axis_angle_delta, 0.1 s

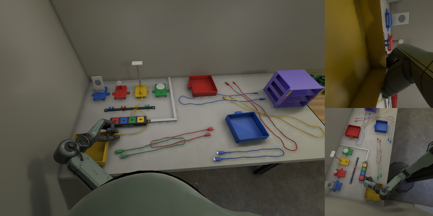R 545 96 18, 3 -71 -71, 100 -1 6, 4, tips 16 38 149, 21 70 151, 8 52 90, -13 49 79. Base. Head -17 51. Camera 100 -23 721, 60 -18 -78, -29 -96 0

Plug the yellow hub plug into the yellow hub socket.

position: 0.1 -0.1 -0.5; rotation: -0.89 -0.44 -0.11 1.2; gripper: 0.0; thumb: 0.5 1.6 -0.5; index: 0.2 -1.4 -0.6; middle: 0.0 0.0 -0.4; ring: 0.0 0.0 -0.4
base: 0.0 0.0 0.0
head: 0.2 0.0
